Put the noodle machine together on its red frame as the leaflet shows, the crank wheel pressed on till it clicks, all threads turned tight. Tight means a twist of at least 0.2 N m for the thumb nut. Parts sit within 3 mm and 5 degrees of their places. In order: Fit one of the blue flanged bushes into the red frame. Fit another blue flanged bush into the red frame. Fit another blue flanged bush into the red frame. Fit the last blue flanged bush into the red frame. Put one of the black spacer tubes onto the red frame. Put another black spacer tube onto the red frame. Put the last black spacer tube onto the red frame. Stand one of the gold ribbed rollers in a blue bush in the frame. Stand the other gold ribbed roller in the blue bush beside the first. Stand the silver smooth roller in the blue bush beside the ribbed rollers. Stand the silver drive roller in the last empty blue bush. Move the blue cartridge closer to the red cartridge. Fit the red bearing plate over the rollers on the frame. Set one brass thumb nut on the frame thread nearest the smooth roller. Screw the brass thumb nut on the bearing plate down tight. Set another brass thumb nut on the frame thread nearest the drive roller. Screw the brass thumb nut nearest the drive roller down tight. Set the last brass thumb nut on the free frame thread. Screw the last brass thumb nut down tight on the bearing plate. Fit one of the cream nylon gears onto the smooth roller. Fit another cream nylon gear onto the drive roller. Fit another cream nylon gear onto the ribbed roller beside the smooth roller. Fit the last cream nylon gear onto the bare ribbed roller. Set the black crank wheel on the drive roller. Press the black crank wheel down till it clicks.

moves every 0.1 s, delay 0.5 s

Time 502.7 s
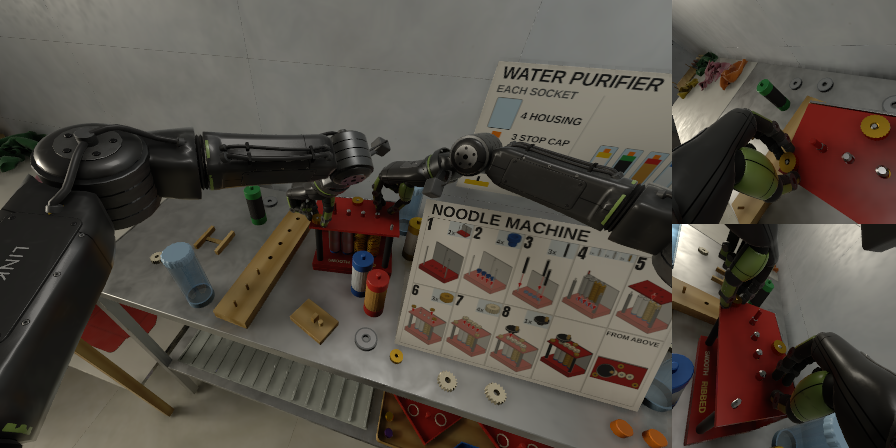C543 R530604377486598511423482561011t515534624i524560626m507561625r490540566l478539559e602557299 L491605368500600501568500427021t515472625i524436625m506436625r490460566l478461560e440543315 E501543

Rt499495502 L500500501500522500500r500500497l500500498
L500500501500522500500
L501500501500522500500r500499497l500499498
L501500501500522500500
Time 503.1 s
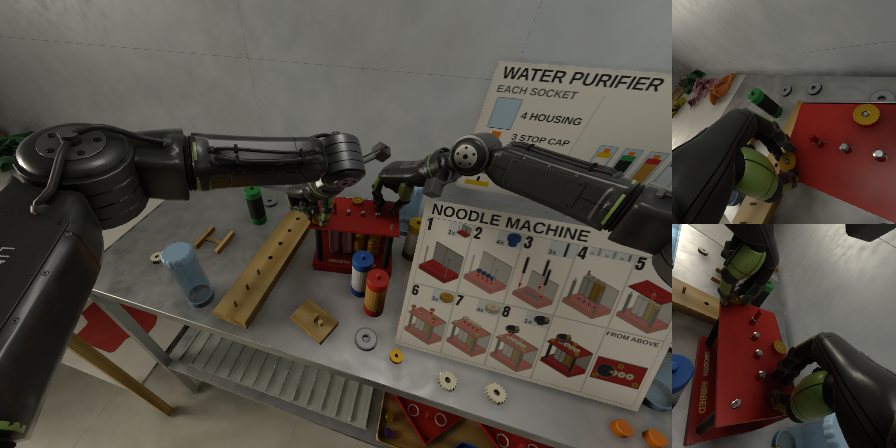C543 R530604377486598511423482561012t515534624i524560626m507561625r490540566l478539559e602557299 L490606367500600500554501416016t516469624i524437625m506439624r490460563l479461557e436543314 E501543

Rt500494501 L500500501500522499500e483499495
L500500500500522499500t501474490r499499498l500499498
Rt500495500 L501500500500521500500
L501500500500520500500
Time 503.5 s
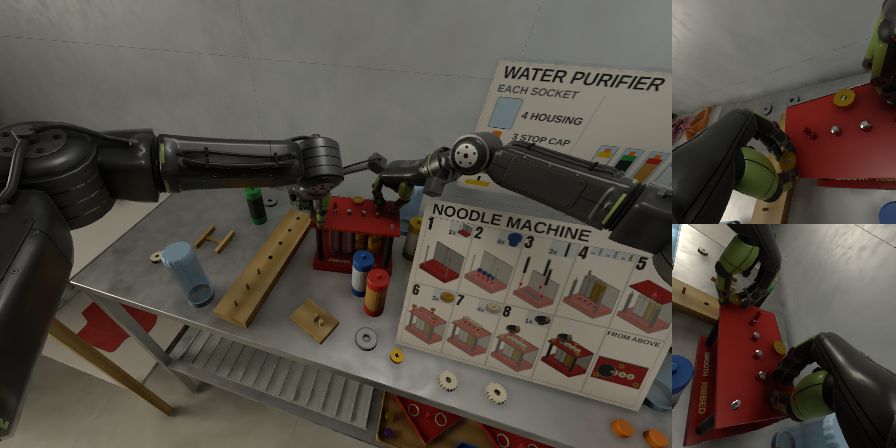C543 R530604377486598511423482561012t515534625i524560626m507561625r490540566l478539559e602557299 L491605367499600500525501403016t516469624i524437625m506439624r490460560l479461554e428542313 E501543

L501500500500513500500m500510496r500498499l500499499
hold
hold
Lt500480493i498512496m500508497
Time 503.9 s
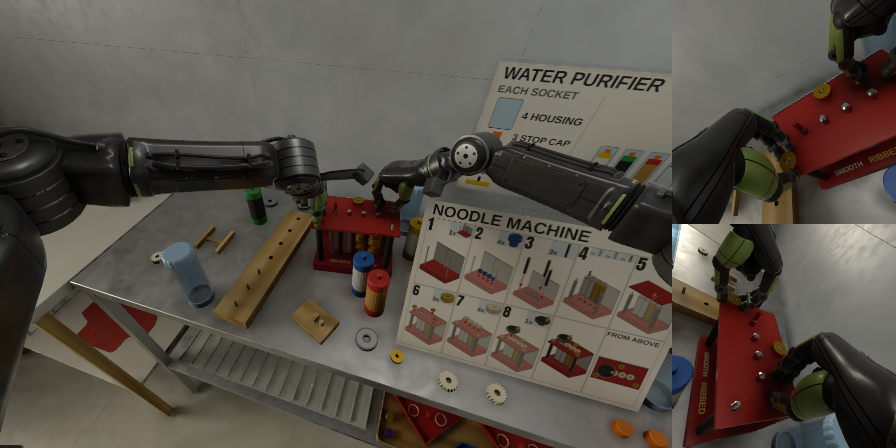C543 R530604377486598511423482561013t515533625i524560626m507561625r490540566l478539559e602557299 L491606367500600500493500400016t516469624i524437625m506439624r490459557l479459552e420542310 E501543

Lt500493498i499504499m500503499
Lt500501500i500499500m500499500r500501500
Lt500503500i500497500m500497500
Lt500504500i500495500m500495500
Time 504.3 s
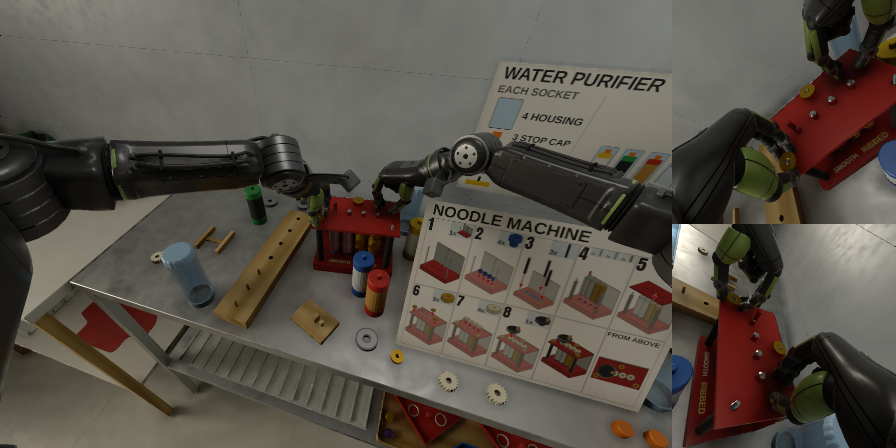C543 R531604377486598511423482561013t515533624i524560626m507561625r490540566l478539559e602557299 L491606367500600501474500403016t516469624i524437625m506439625r490457556l478458551e417543309 E501543

Rt499496502 Lt499504500i500495500m500494500r500500503l500500503
Li500497500m500495500r500501504l500501504
Lt499501500m500498500r500502507l501502506
Rt499495502 Lr500500504l500501503
Lr500500504
Lr500500502l501501503
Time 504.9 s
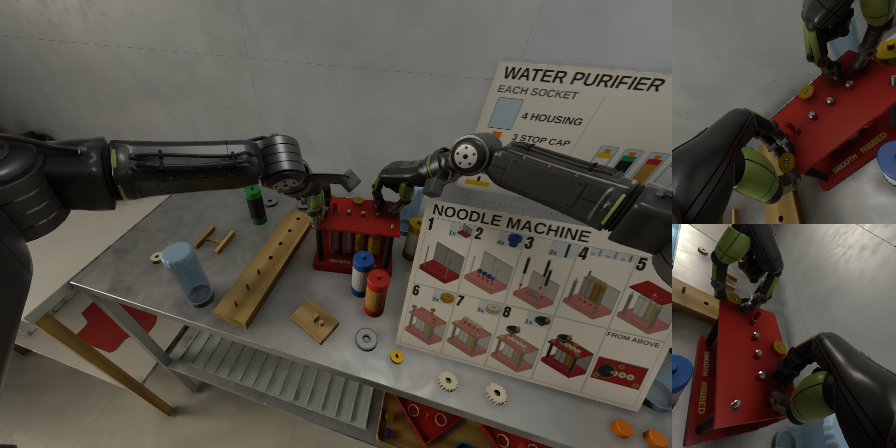C543 R530604377486598511423482561012t515533624i524560626m507561625r490540566l478539559e602557299 L491606367500600501474500403023t516473624i524434626m506435625r490458556l478458550e417544309 E501543

Lr500501503
Rt499494501 Lr500500502l501501503
Li499501500
Lr500500501
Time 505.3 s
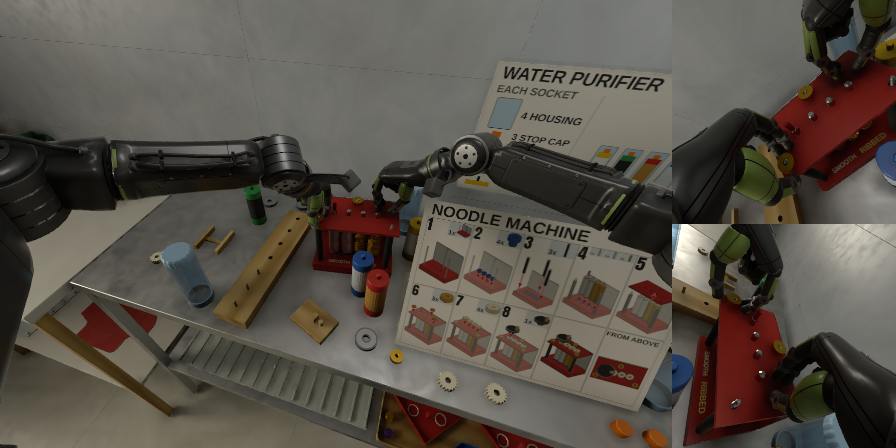C543 R530604377486598511423482561012t515534624i524560626m507561625r490540566l478539559e602557299 L491606367500600500474500403030t515475624i524431626m506431625r490459562l478460556e417544309 E501543

L499500501
L500501502
hold
Li501499500
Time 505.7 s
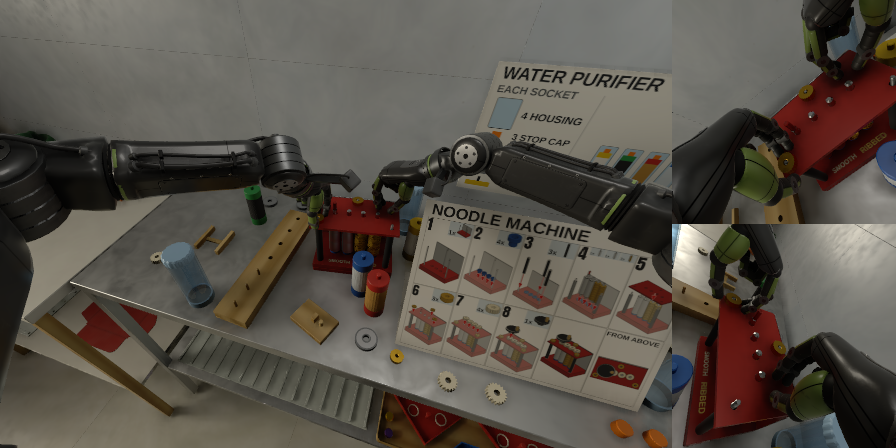C543 R530604377486598511423482561012t515534624i524560626m507561625r490540566l478539559e602557299 L491606367500600500474500403029t515475624i524431626m506431625r490459566l479461560e417544309 E501543

L499501500i501498500
hold
L499500500500498500500
L499500500500495500500m501500500
L500499500499487500500i500499500
L500500500499476500500e517494505
L500500501500467500500
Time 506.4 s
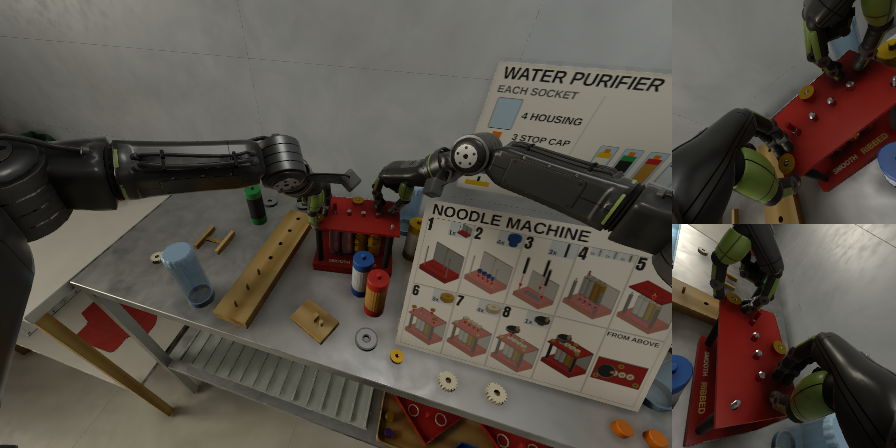C543 R530604377486598511423482561012t515533624i524560626m507561625r490540566l478539559e602557299 L491606367500600501474500403029t515475624i524432625m506431625r490460566l479461560e417544309 E501543

L500500501500460500500
L500500500499457500500
L500500500499455500500e540501507
L500501500500465500500
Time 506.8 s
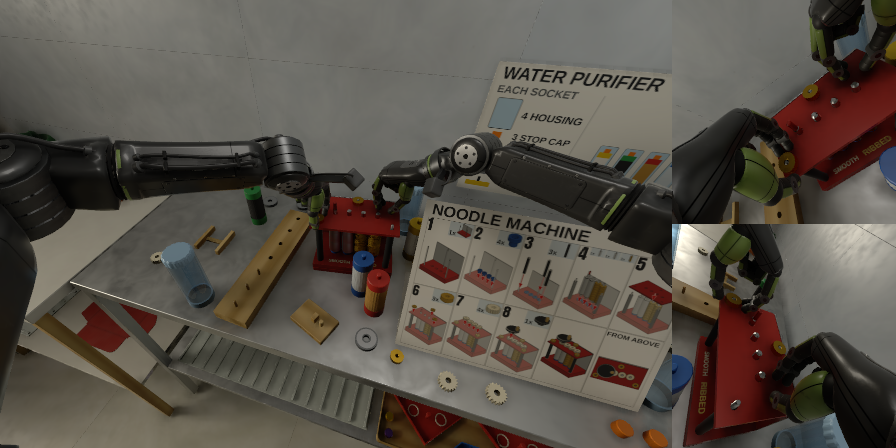C543 R530604377486598511423482561012t515533624i524560626m507561625r490540566l478539559e602557299 L491606367500600500484500401029t515475624i524431625m507431625r490460566l479461560e419543310 E501543

L499501500500483500500
Rt498494502 Li500501500
hold
hold
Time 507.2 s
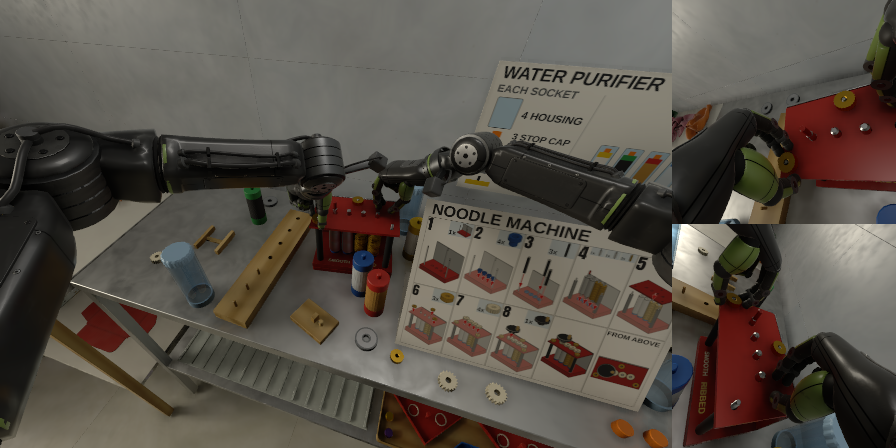C543 R530604377486598511423482561012t515533624i524560626m507561625r490540566l478539559e602557299 L491605367500600500538500408029t515475624i524431625m507431625r490460566l479461560e431543313 E501543

L499500501500501500500t500495500i500504500m500504500
L500500501500502500500
Rt499493501 L499500501500503500500t500495500i500504500m500505500
L499500501500503500500t500496500i500504500m500505500
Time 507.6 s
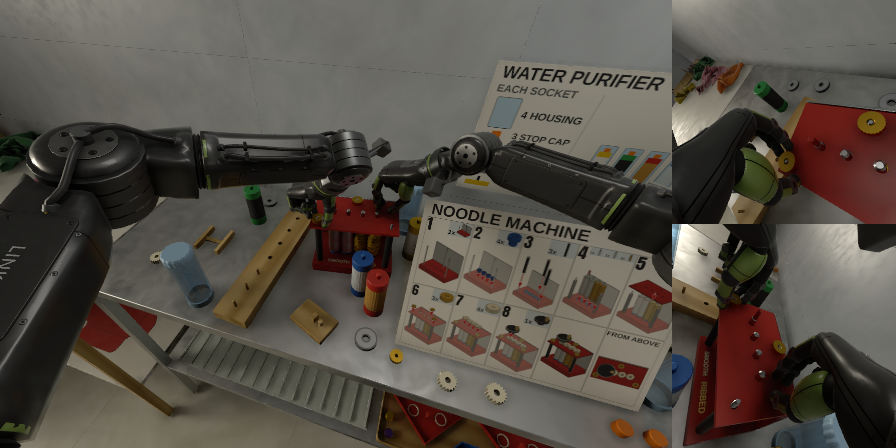C543 R530604377486598511423482561012t515534624i524560626m507561625r490540566l478539559e602557299 L491605367500600500566500425030t515476624i524431625m507431625r490460566l479461560e439543315 E501543

L499500501500504500500t500496500i500505500m500499500
L499500501500507500500t501491497i499504499m499504498r500500499l500500499
L500501500500513500500t502480493i498508497m499509496r500500497l500500497
L500500501501517500500t503472489i498512495m499513494
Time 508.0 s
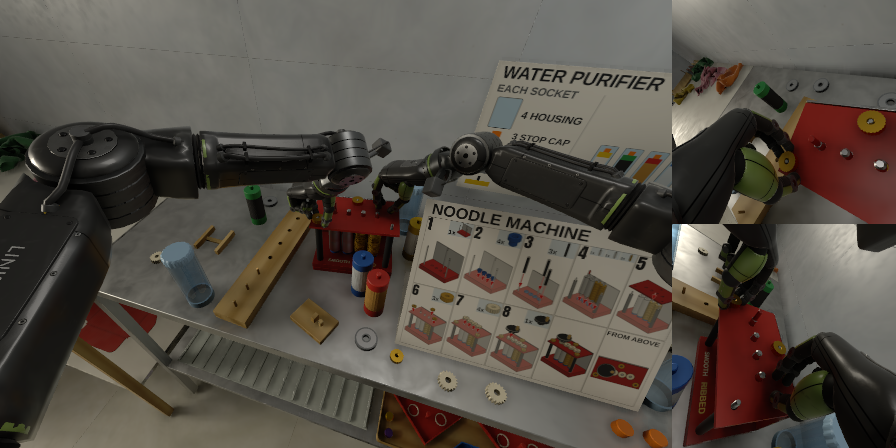C543 R530604377486598511423482561012t515534625i524560626m507561625r490540566l478539559e602557299 L491605367500600500565500424023t515473624i524434625m507434625r490460566l479461560e439543315 E501543

L500500501500519500500t502474490i498513495m500512495r500500497l501500497e484497497
L500500501500520500500t502474490i498514495r500500497l501499498
L500499501500520500500r500500497l501499498
L501499501500521500500t499474490r500500497l500500498
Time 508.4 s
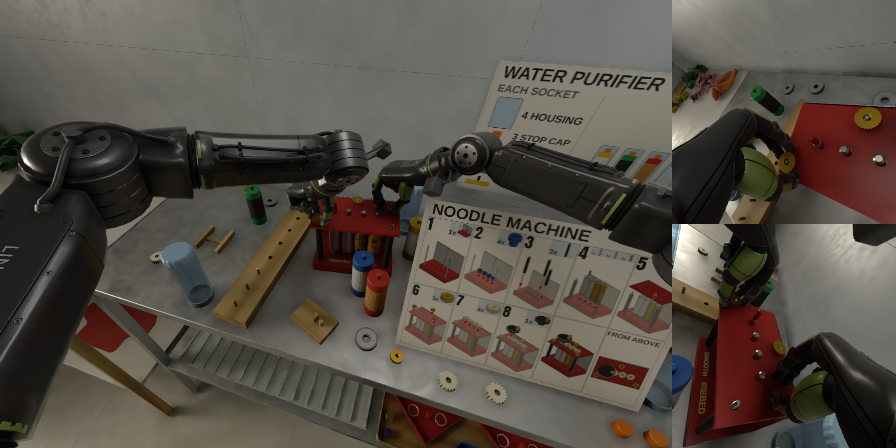C543 R530604377486598511423482561012t515533624i524560626m507561625r490540566l478539559e602557299 L491605367500600500559500419020t515471625i524436626m506436625r490460566l479461560e438543314 E501543

L502499501501521499500e482498495
L502499501501521499500t497474489m500509496r500499497l500500498
L502499501500520500500
L502499501500520500500t496474490m500509497l500499498
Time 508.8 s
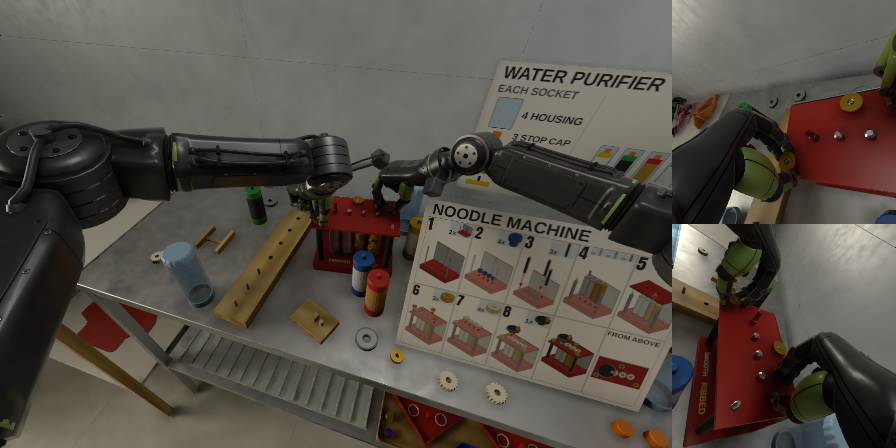C543 R530604377486598511423482561013t515533624i524560626m507561625r490540566l478539559e602557299 L491605367500600500536500407016t518469624i523436625m506439624r490460562l479460556e431542313 E501543

Rt500495502 L502499501500521500500t495474490r499499498
L502499500500520500500
Rt500495501 L502499500500512499500
L502499501500505499500t494475490r500498499l500499499
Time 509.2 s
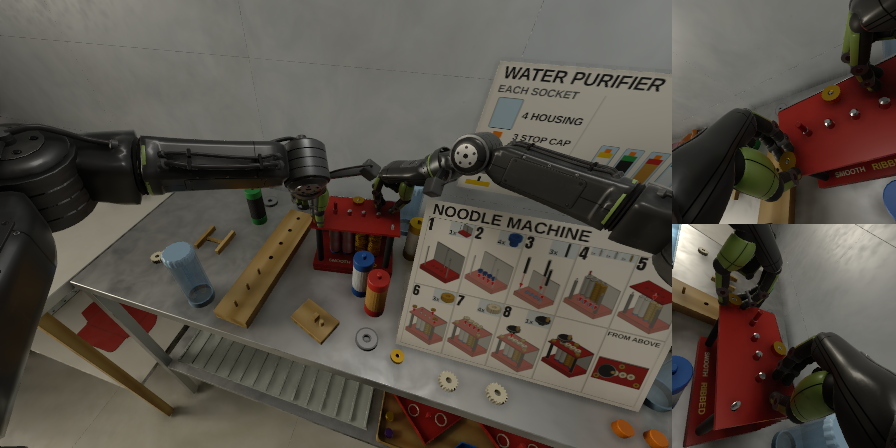C543 R530604377486598511423482561013t515533624i524560626m507561625r490540566l478539559e603557299 L491606367500600500507500400016t519469624i523436625m506439624r490460559l479460554e424542311 E501543

hold
Lt493475489
Rt500496502 Lt495481493i499511497m500506497
Lt498493498i500504499m500502499
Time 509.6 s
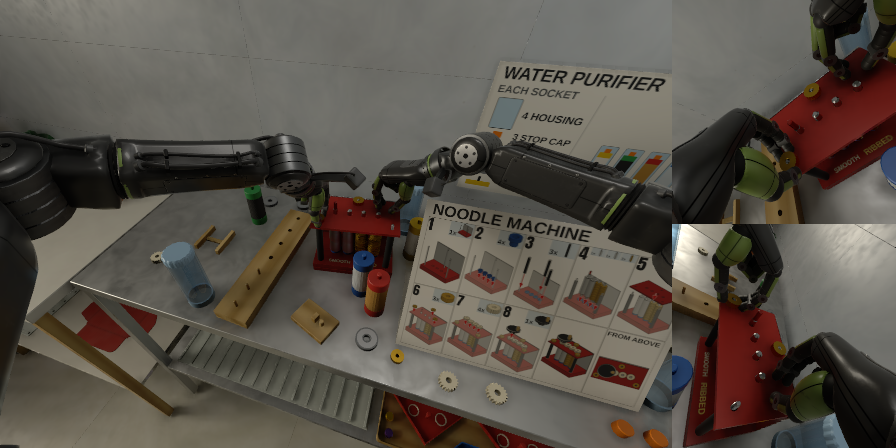C543 R530604377486598511423482561013t515533625i524560626m507561625r490540566l478539559e603557299 L491606367499600500478500402015t519468624i523436625m506439625r490458557l479459552e418543309 E501543

Lt500501500i500499500m500499500r500501500
Lt500503500i499497500m500497500
L502499500t500504500i499495500m500495500
Li500496500
Rt500495501 Lt500502500i500499500
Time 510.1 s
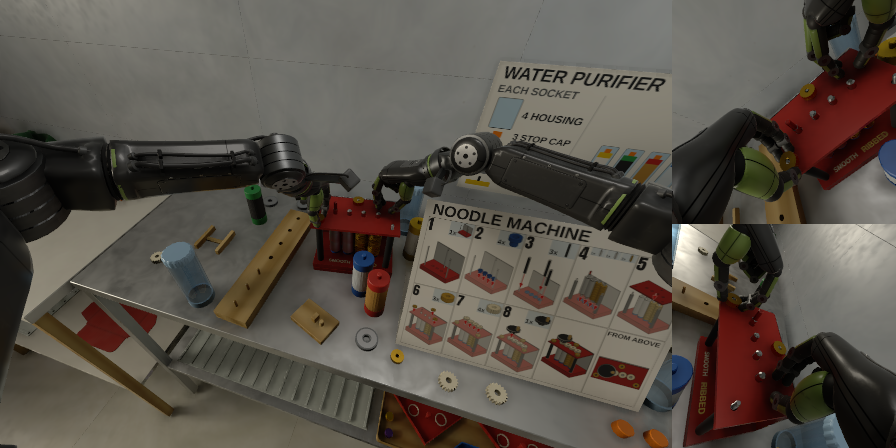C543 R531604377486598511423482561013t515533624i524560626m507561625r490540566l478539559e603557299 L491606367500600500474500403016t519469624i524436625m505440624r490457556l478458551e417544309 E501543

Li500501500
Lt498502500i500501500m501498500r500502502l500501501
Rt499494501 Lt497501500r500502506l501502505
Lt497501500m501498500r500501505l500501504
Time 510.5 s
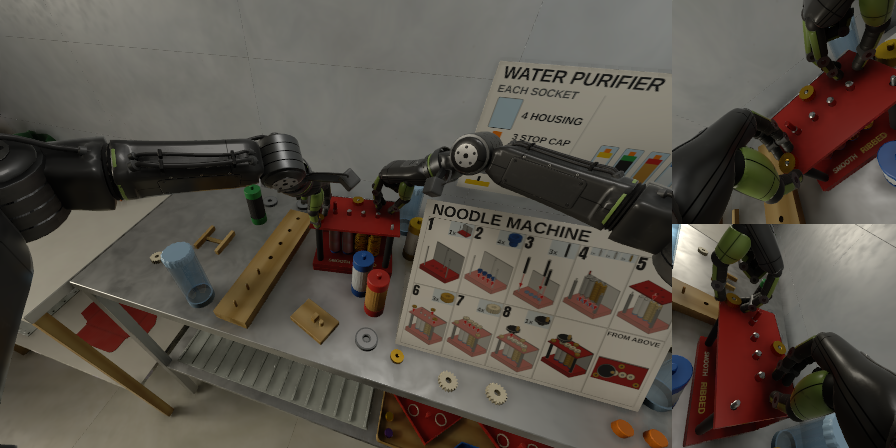C543 R530604377486598511423482561012t515534625i524560626m507561625r490540566l478539559e602557299 L491605367500600500474500404024t520473624i523432625m505435625r490458556l478458551e417544309 E501543

Lt497501500i501499500r500500503l500501503
Lr500500502l501502503
Rt499495501 L499500500500499500500r500500502
L499500501500496500500r500500502l501501502
L500500501500491500500r500500502l500500501
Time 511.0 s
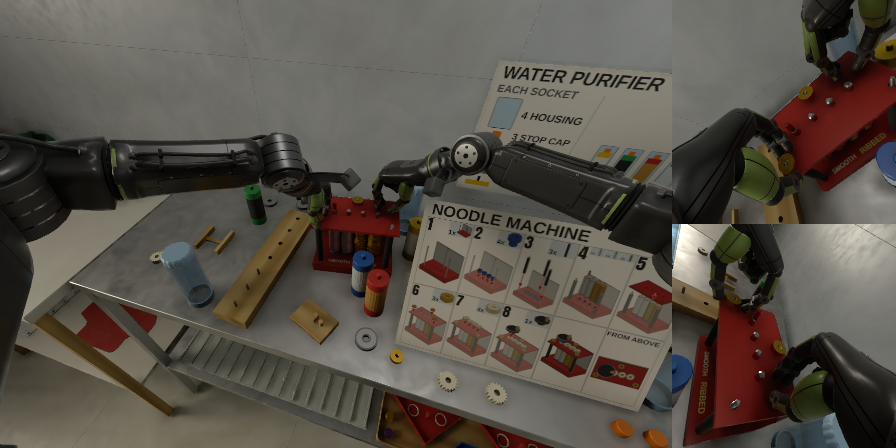C543 R530604377486598511423482561012t516534624i524560626m507561625r490540566l478539559e602557299 L491605367500600500474500404027t518475624i523432625m506433625r490459558l478460552e417544309 E501543

Rt499495501 L500500501500481500500r500500502l500500501e513495504
L500500500500472500500r500500502
L500500500500463500500r500500502l500499501
L500500500499458500500e536498509
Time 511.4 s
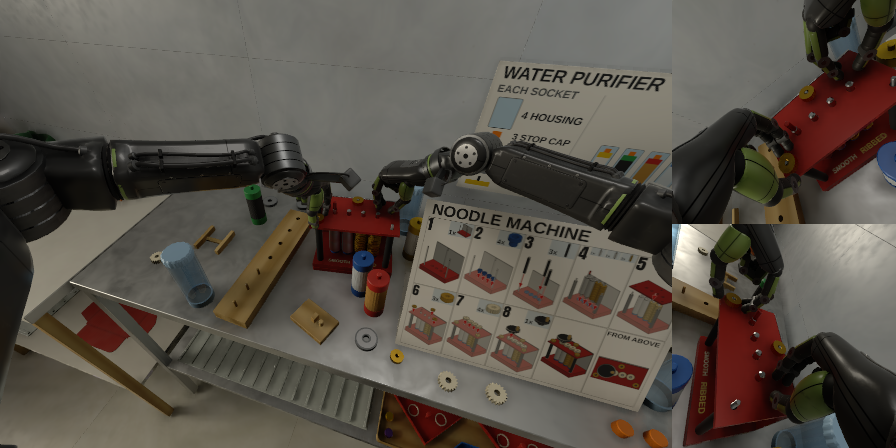C543 R530604377486598511423482561012t515533624i524560626m507561625r490540566l478539559e602557299 L491605367500600500475500403029t515475624i524431625m506432625r490460563l479462557e417544309 E501543

Rt499496502 L499500500499456500500l500499501
L499500500500459500500
L500501499500474500500
Rt498495502 L499500500
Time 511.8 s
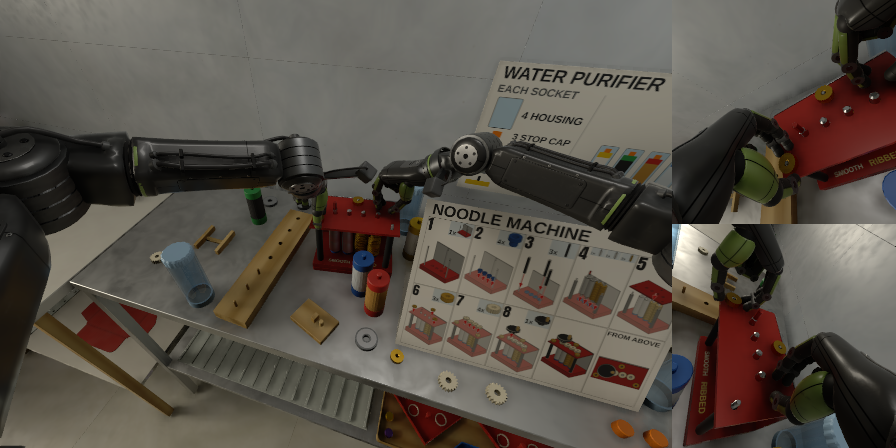C543 R530604377486598511423482561012t515533624i524560626m507561625r490540566l478539559e602557299 L491605367500600500508500400029t515475624i524431625m506432625r490460565l479462558e422542311 E501543

hold
L498500501500500500500
hold
Lt500496500i500504500m500504500
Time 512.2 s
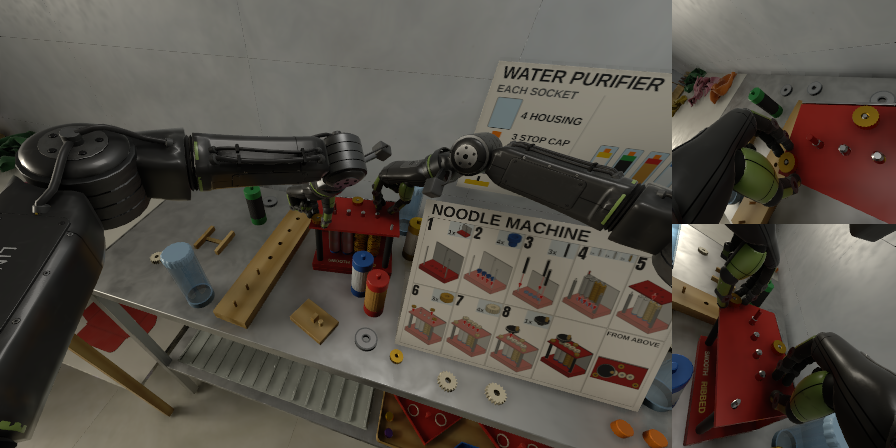C543 R530604377486598511423482561011t515534624i524560626m507561625r490540566l478539559e602557299 L491605367500600500563500422029t515475624i524431625m506432625r490460566l478461559e437543314 E501543

L500500501500501500500
L499500501500502500500t500496500i500505500
L499500501500503500500t500497500i500505500m500499500
L499500500500503500500t500497500i500505500e498496499
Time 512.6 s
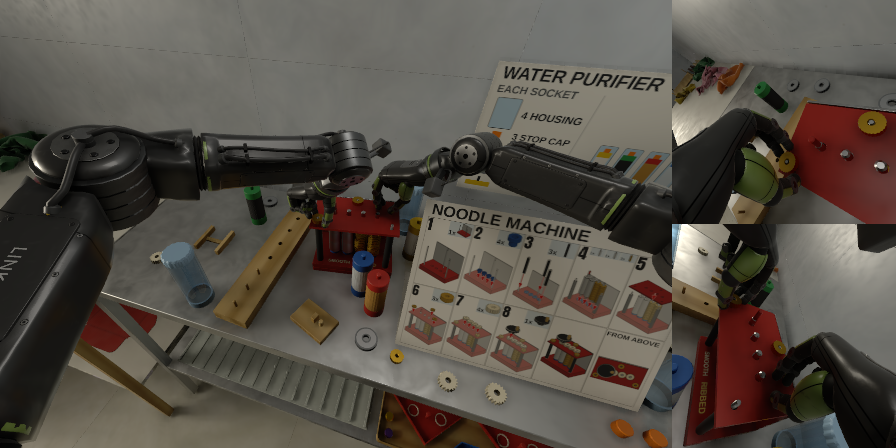C543 R530604377486598511423482561012t515534624i524560626m507561625r490540566l478539559e602557299 L491605367500600500566500425029t515475624i524431625m506432625r490460566l478461559e440544315 E501543

L499500500500504500500t500496500i499500500
Rt498494501 L499500500500507500500t500496499i499503499m500502500
L499500501500512500500t501486496i498509497m500508498r500500497l500500498
L499500501500517500500t502477491i498515495m499512495l501500497
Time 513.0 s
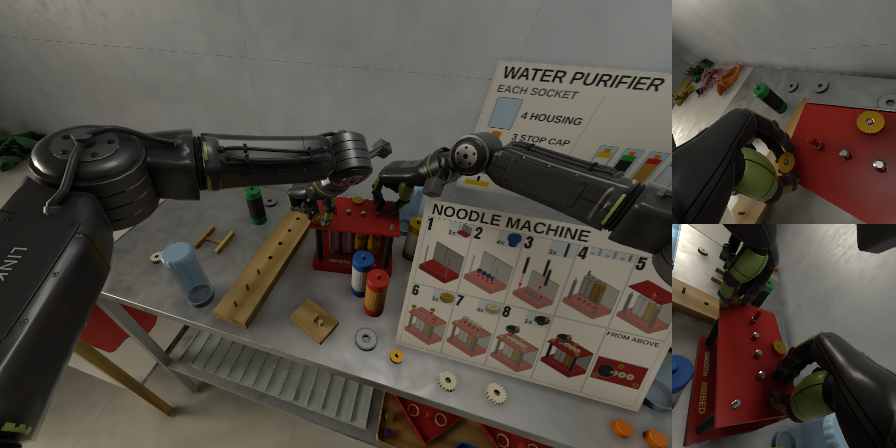C543 R530604377486598511423482561012t515534624i524560626m507561625r490540566l478539559e602557299 L491605368500600500564501423022t515472624i524435625m506435625r490460566l478461559e439544315 E501543

L499499500500520500500i498513496m499511496r500500497
L499499500500520499500t500483494i499509497m500507497r500500497l501499497
L499499501500520499500t499483494i498510497r500500497e482497496
L500499501500520500500t498480493i498512496m500508497r500500497l500500498
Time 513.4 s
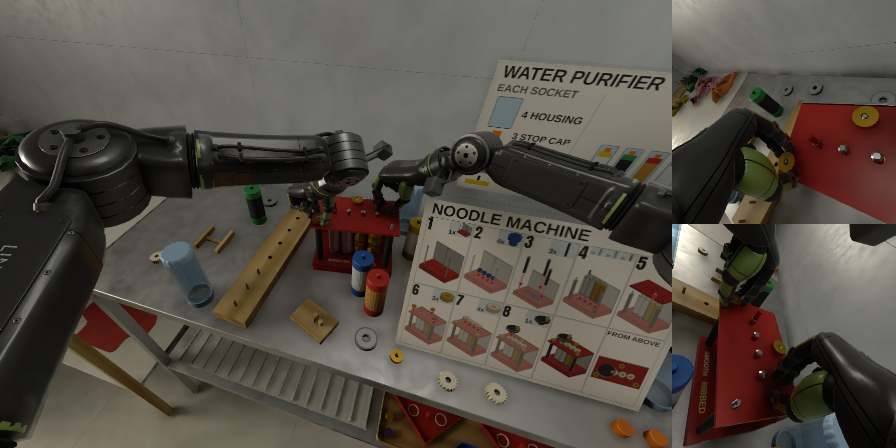C543 R530604377486598511423482561012t515534624i524560626m507561625r490540566l478539559e602557299 L491605367499600501557501418019t515469624i524436626m506434625r490460566l478461559e438542314 E501543

L500499500500520500500t497477491i498513495m500509497r500500497l500500498
L500499500500520500500i498514495l500500498
Rt499495502 L500499500500520500500t494477491r500499497l500499498
L499499500500520500500m500509496l500499498
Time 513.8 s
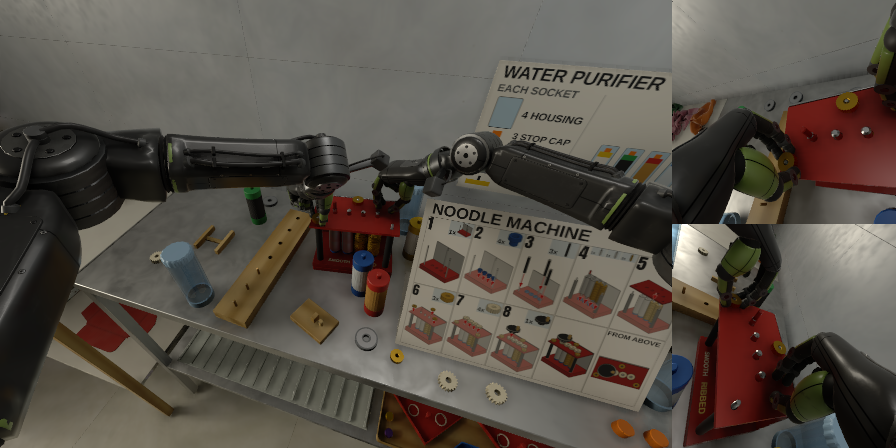C543 R530604377486598511423482561012t515533624i524560626m507561625r490540566l478539559e602557299 L491605367500600500532500405016t519468624i524438625m506437624r490460562l479460556e431542313 E501543

L499499500500520499500t492478491e485500495
L499499501500519499500t491478491r499499499l500499499
L499499501500512500500
L499499501500505500500t489478490i498511496r499499499
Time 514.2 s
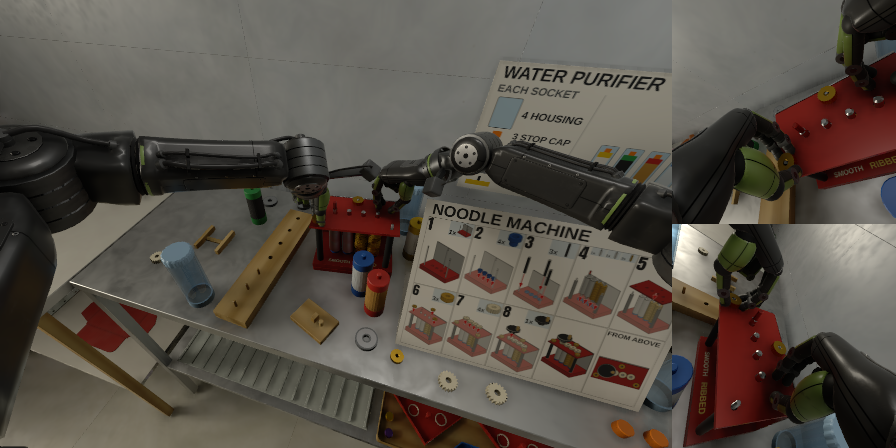C543 R530604377486598511423482561012t515533624i524560626m507561625r490540566l478539559e602557299 L491605367499600500503500400014t521467623i524439625m506437624r491460559l479460553e424542311 E501543

Rt499495501
Lt487478490r500499499
Lt495484494i499509497m501507497
Lt496494498i500503499m500502499
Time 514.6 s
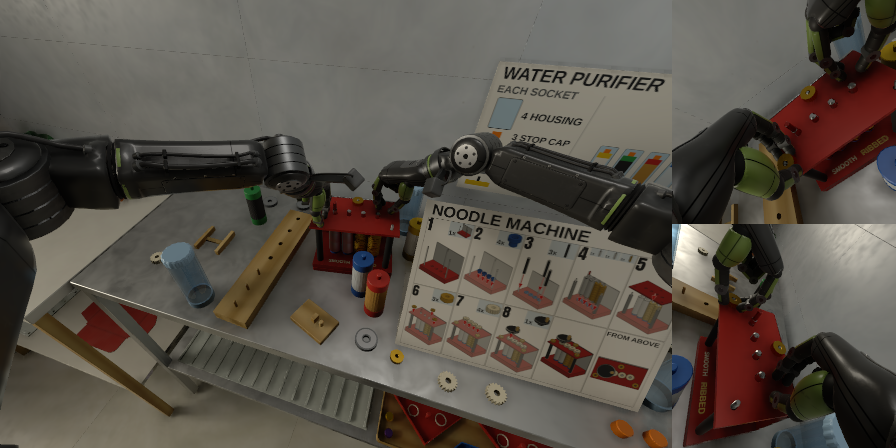C543 R530604377486598511423482561012t515533625i524560626m507561625r490540566l478539559e602557299 L491606367500600500476500403013t522466623i524440625m505438624r490459557l478459551e418543309 E501543

Lt500501500i500499500m500499500r500501500
Lt499503500i499497500m500496500
Lt499504500i499495500m500495500
Rt499494501 Li500496500
Lt499502500m500499500
Lm500501500
